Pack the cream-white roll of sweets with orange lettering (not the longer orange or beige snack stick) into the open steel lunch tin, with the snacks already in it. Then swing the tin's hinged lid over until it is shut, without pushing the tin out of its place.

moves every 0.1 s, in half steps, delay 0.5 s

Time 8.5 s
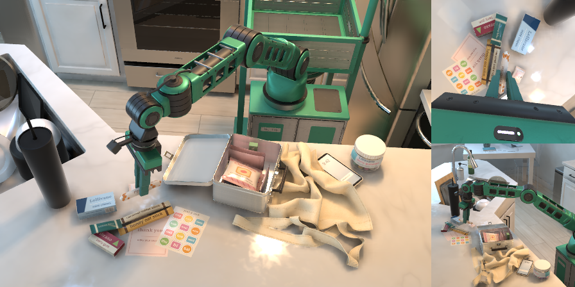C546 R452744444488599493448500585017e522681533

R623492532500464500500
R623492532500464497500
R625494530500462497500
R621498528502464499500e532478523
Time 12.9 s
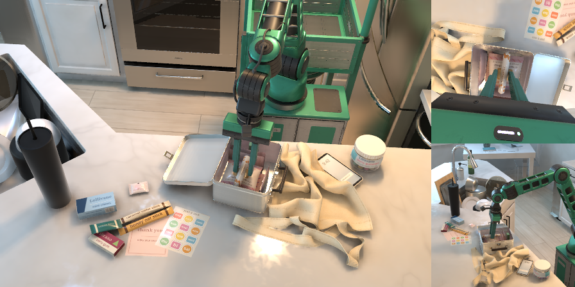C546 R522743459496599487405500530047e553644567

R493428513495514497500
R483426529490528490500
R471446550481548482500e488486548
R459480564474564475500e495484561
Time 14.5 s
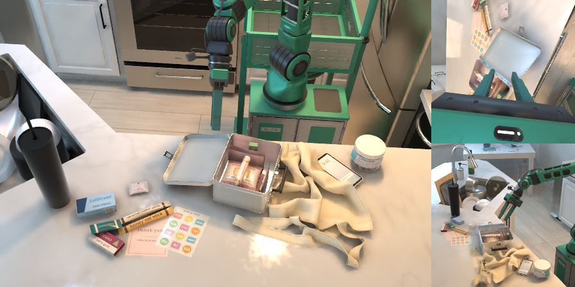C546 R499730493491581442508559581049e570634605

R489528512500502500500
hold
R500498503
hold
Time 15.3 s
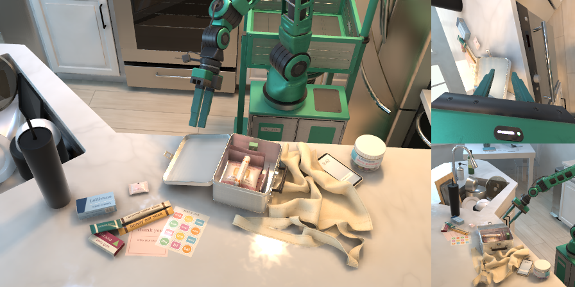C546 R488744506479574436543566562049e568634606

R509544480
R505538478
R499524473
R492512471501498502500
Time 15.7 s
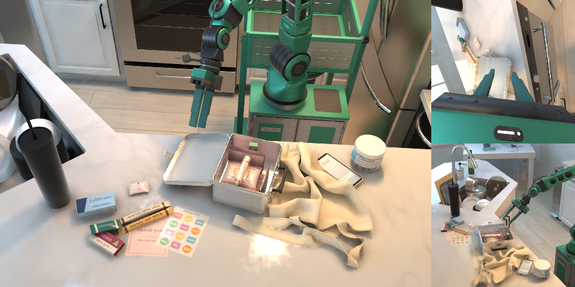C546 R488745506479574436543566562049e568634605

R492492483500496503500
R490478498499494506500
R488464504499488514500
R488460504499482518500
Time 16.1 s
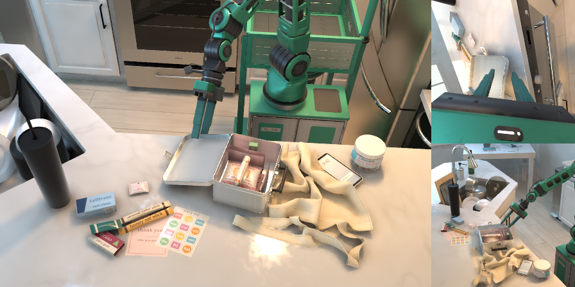C546 R489753501480574436543566562049e563634602

R491450505500476523500
R494440505503472529500
R503430503504468533500
R510426502506464536500
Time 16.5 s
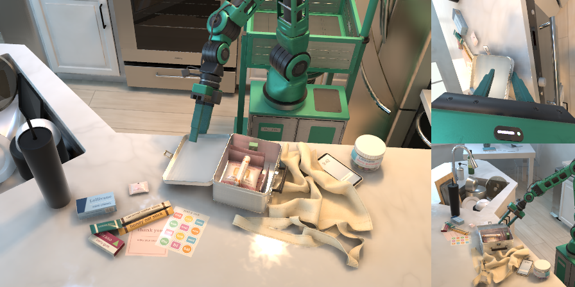C546 R487751497479574435538567564049e560635600

R521426501510462538500
R532426498511460540500
R543432493514456543500
R552438491514454546500
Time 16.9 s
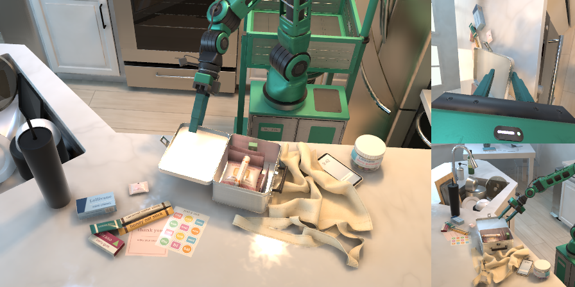C546 R486740498478570432512571570049e565634604

R561446492516450549500e535502508
R568450492518444555500
R569458490520442556500
R575464491521438560500
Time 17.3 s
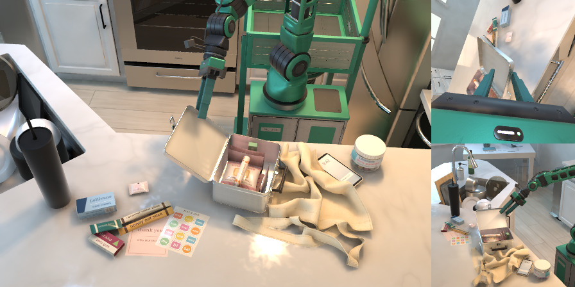C546 R493723497478569431465560572049e578634611

R568476489520436563500
R561484487520434563500
R552494481520434563500
R548498479520436563500e493498482
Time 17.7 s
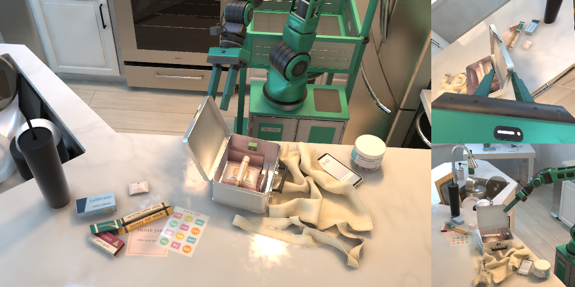C546 R505714495478569432426534558049e587635615

R552510476519438562500e492496478
R557522475517444556500
R561536474516448551500
R558544479514456543500
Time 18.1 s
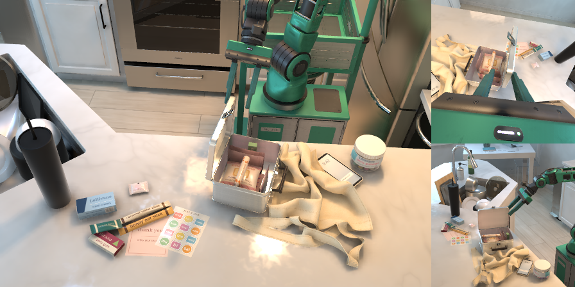C546 R520709491478570432403481512049e597637621

R549548484512462537500
R540548486510468531500
R532548489507472528500
R523542494506476523500
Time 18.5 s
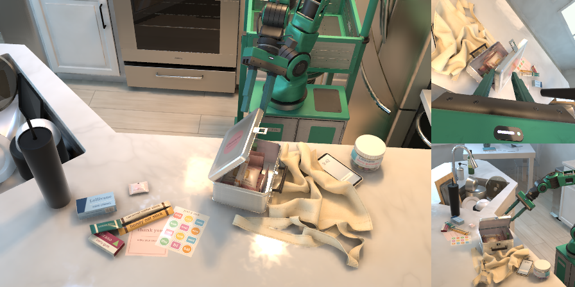C546 R532714485478569431423444468049e600637620

R516536500508480522500
R511526504508482519500
R510520510507484515500
R507514512504488512500
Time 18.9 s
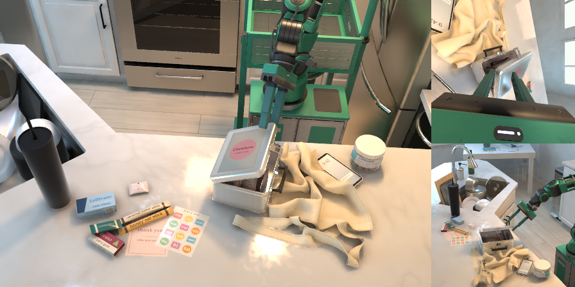C546 R540724481478569431446433449049e599637619

R507508515503492507500e478494476
R507504518501496504500
R506500521
R506498523
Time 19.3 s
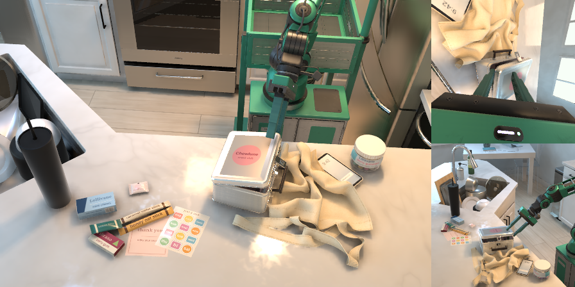C546 R544732481478570432467429438049e597636618

R504498517
hold
hold
hold
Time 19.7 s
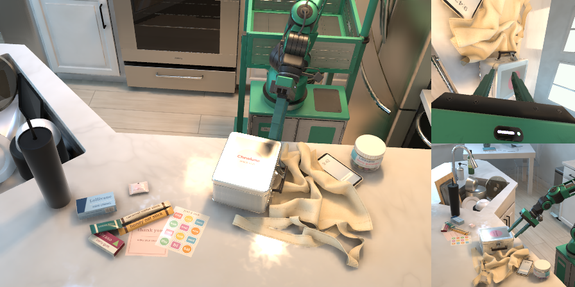C546 R546733484478569431473428436049e600637619

hold
hold
R497498505
hold
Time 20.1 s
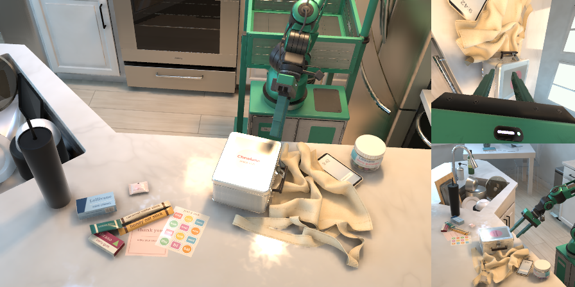C546 R547734485478569431473428436049e602638621

hold
hold
R503482513509500498540
R505466522518500493540
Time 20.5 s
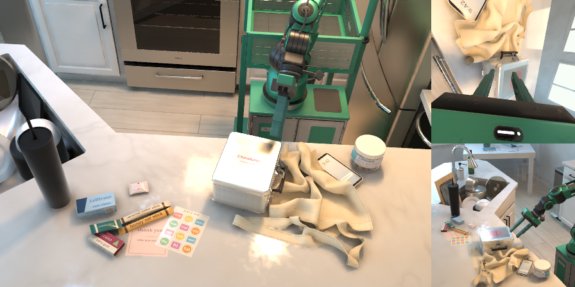C546 R547734485478569431473428436049e602638621

R507446525527500491540
R505432525532500489540
R505420519534498488540
R500422513532498489539
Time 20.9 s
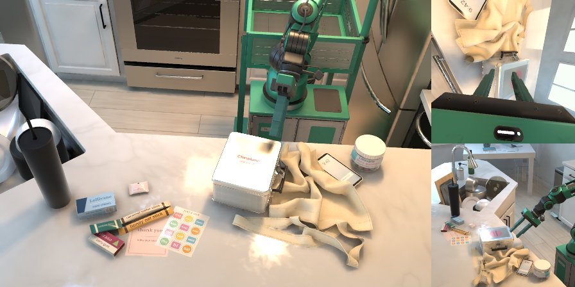C546 R547732486478571433472430434049e602638621

R500434510525500493500
R501450507519500495500
R502472506510500497500
R500492503
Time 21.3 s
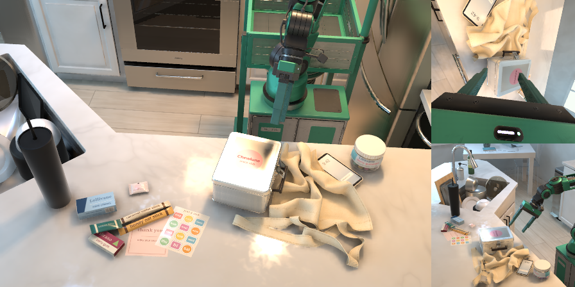C546 R548721490483583447468445423101e602638622

hold
R500498503500500500500
hold
hold
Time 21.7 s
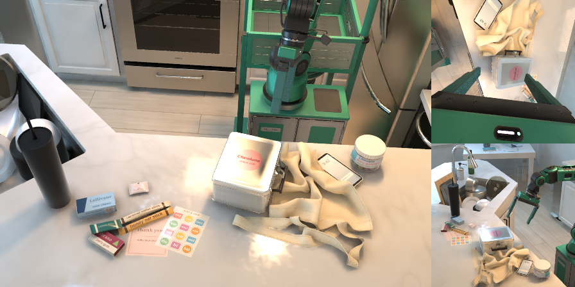C546 R548709492488592463466461414128e593636617

R498498504
hold
hold
R500498503
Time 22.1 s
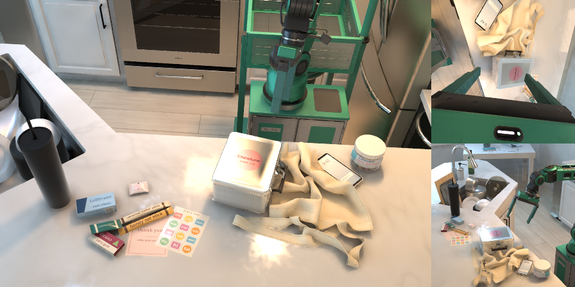C546 R548708492488592463466461414128e593636617

hold
hold
hold
hold
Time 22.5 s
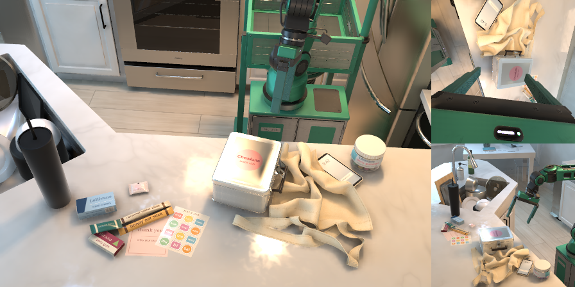C546 R548708492488592463466461414128e593636617

hold
hold
hold
hold
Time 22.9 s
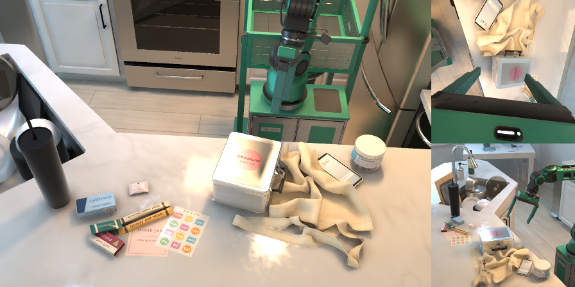C546 R548708492488592463466461414128e593635617

hold
hold
hold
hold
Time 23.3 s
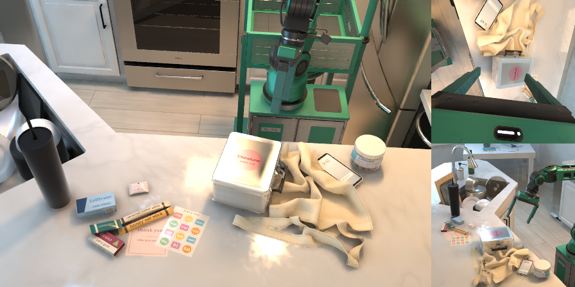C546 R548708492488592463466461414128e593635617

done
